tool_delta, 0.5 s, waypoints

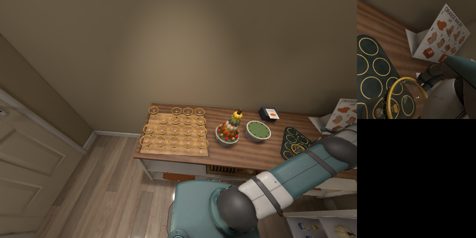R 899 645 343, 10 99 -14, 80 0 60, 74, tips 15 1 124, 21 91 125, 4 91 125. Base. Camera 858, 0 77 64, 100 0 0

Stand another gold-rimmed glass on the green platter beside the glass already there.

R513500579500500500485t502519500i500487500m500494499
